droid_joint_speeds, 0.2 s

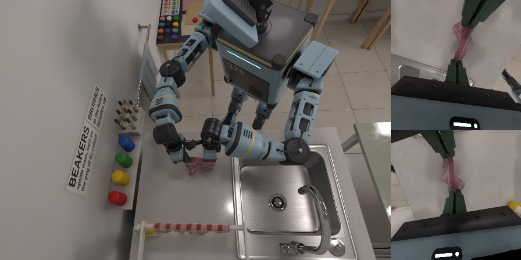R joints 102 -2 -79 44 95 -87 -88, 580 48 1065, -6 29 -95, 72 67 16, 4. L joints 91 26 -68 96 69 -103 16, 521 116 1064, 21 1 -98, -71 -68 -16, 3. Torso joints 493. Base. Camera 726 361 1975, -27 -37 -89, -66 75 -11

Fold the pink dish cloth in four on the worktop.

[0.04, 0.11, -0.10, 0.20, 0.10, 0.29, 0.03, 0.97, 0.08, 0.01, -0.09, 0.06, -0.19, -0.03, 0.00, 0.97, 0.002, 0.000, 0.000, 0.00]
